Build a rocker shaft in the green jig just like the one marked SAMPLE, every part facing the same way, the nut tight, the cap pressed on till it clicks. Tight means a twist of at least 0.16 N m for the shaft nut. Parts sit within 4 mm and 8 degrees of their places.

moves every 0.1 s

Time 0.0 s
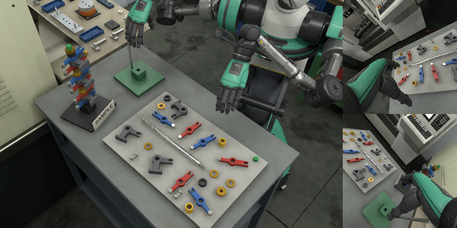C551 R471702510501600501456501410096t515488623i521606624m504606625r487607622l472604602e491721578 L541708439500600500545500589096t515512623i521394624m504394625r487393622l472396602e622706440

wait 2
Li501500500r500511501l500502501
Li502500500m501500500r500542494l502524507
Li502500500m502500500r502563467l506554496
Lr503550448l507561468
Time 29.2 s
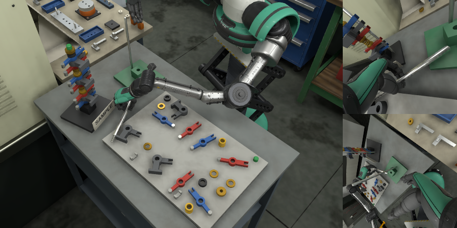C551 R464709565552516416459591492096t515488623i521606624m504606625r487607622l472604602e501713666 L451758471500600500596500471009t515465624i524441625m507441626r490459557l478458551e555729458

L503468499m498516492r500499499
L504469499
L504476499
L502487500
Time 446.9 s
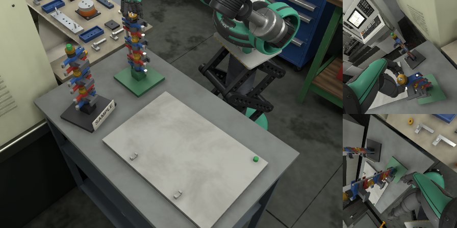C551 R464709565552516416459591492096t515488623i521606624m504606625r487607622l472604602e501712666 L460685523501600499559500580027t513473624i524431625m506432625r490457556l478458550e542652492

Lt502485496i498508498m500507497
Lt500496499i499502499m500502499
Lt500501500i500499500m500499500
Lt500502500i500499500m500499500
Lt500502500i500499500m500498500
Lt500503500i500498500m500498500
Lt500506500i500494500m500494500r500501502l500501501
Lt501507500i499493499m500494500r500502504l500501503
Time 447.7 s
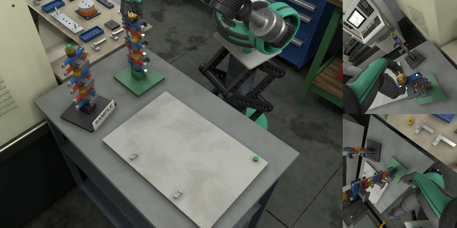C551 R464709565552516416459591492096t515488623i521606624m504606625r487607622l472604602e501712666 L460685523501600499559500580037t513479624i525426626m506427625r490458557l478459551e542652492

Lt502505501i499496500r500501503l501502506
Lr500501506l501501504
hold
Lr500500504l500500502
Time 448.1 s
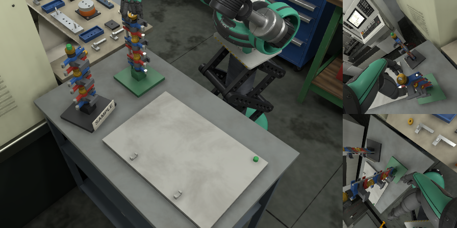C551 R464709565552516416459591492096t515488623i521606624m504606625r487607622l472604602e501712666 L460685523501600499559500580044t514482625i524423626m506424625r490459563l478460556e542652492

Lr500500502
L500499500r500500502
Ll501500502
hold
Lr500500501
hold
Ll500501501
Li500501500m500501500
hold
Li500501500
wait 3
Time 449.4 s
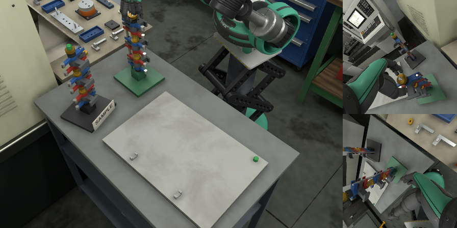C551 R464709565552516416459591492096t515488623i521606624m504606625r487607622l472604602e501712666 L460685523501600499559500580043t514482625i524424626m506424625r490459566l478461560e542652492

L501498500500502500500
L501495500500511500500e506496492
L500491500500522500500e510497482
L500488499500529500500e511500476
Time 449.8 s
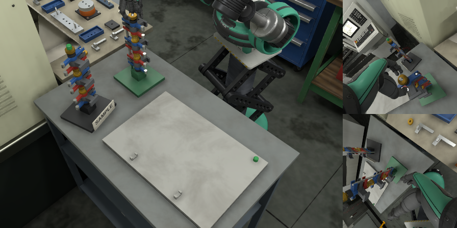C551 R464709565552516416459591492096t515488623i521606624m504606625r487607622l472604602e501712666 L460682523501600499575500566043t514482625i524424626m506424625r490459566l478461560e544651489

L501487499501532500500e511503473
L501486499501533500500
L501485498501533500500
L505486494500532501500
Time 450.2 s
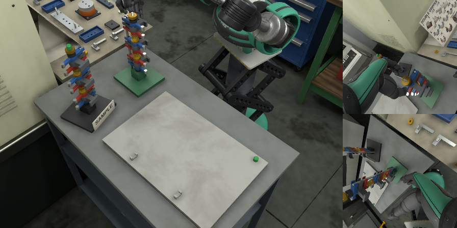C551 R464709565552516416459591492096t515488623i521606624m504606625r487607622l472604602e501712666 L461676522501600499597500525043t515482625i524424626m506424625r490459566l478461560e548654478

L513489487500530501500
L526495474501522500500e524510462
L536500464501513500500
L541503459501508500500
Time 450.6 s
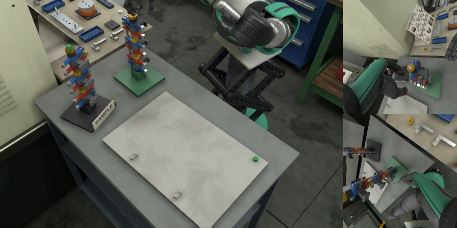C551 R464709565552516416459591492096t515488623i521606624m504606625r487607622l472604602e501712666 L470675513499600499600501498043t515482625i524424626m506424625r490459566l478461560e557658463

L542505459500506499500
L541506459500506499500
L541508460500506499500e543519470
L541512460500506499500e545520474
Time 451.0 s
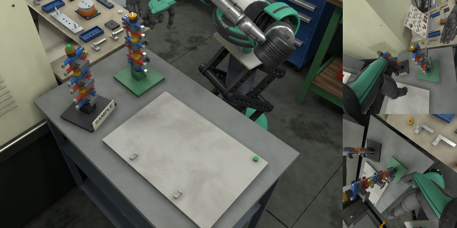C551 R464709565552516416459591492096t515488623i521606624m504606625r487607622l472604602e501712666 L487677496498600499599501488043t515482625i524424626m506424625r490459566l478461560e574667448

L540516460500507498500e544523478
L539521461500509498500
L537525463500509499500
L536529464500509499500
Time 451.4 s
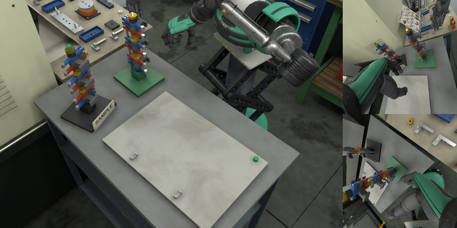C551 R464709565552516416459591492096t515488623i521606624m504606625r487607622l472604602e501712666 L505687478499600499597501475043t515482625i524424626m506424625r490459566l478461560e593678440

L535530465500510499500
L535530466500510499500
L535529466500510499500
L535530465500510499500
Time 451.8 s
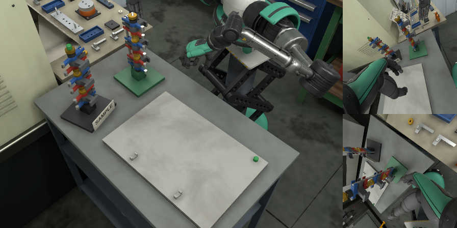C551 R464709565552516416459591492096t515488623i521606624m504606625r487607622l472604602e501712666 L519700464499600499592501461043t515482625i524424626m506424625r490459566l478461560e612689439

L535530465500510499500
L535530466500510499500
L535530466500510499500
L535530465500510499500
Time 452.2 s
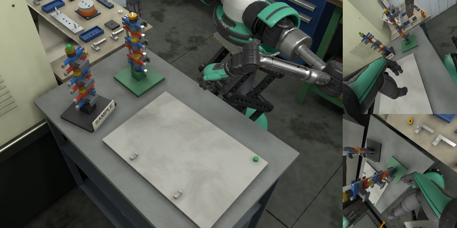C551 R464709565552516416459591492096t515488623i521606624m504606625r487607622l472604602e501712666 L534713449499600500586500449043t515482625i524424626m506424625r490459566l478461560e629695444

L535530465500510499500
L535530465500510499500e519507510
L535529465500510499500e516507509
L535529465500510500500e512506508
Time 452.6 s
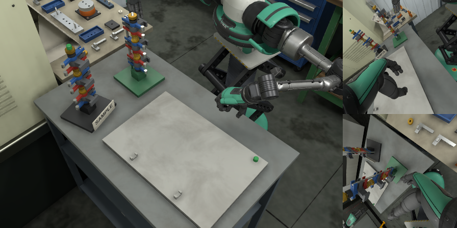C551 R464709565552516416459591492096t515488623i521606624m504606625r487607622l472604602e501712666 L549725435500600500577500437043t515482625i524424626m506424625r490459566l478461560e638698450

L535530466500510500500e509503506
L535531466500510499500e505503503
L535529465500510499500
L534529465499511499500
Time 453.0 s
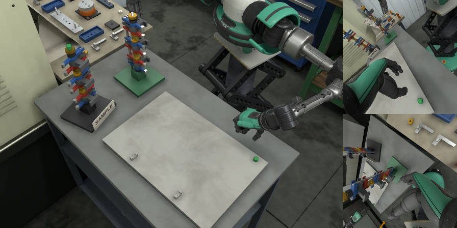C551 R464709565552516416459591492096t515488623i521606624m504606625r487607622l472604602e501712666 L562736422500600501569501428043t515482625i524424626m506424625r490459566l478461560e640699452

L533529467499510499500
L527523473500508500500
L520517481500506500500
L510508490
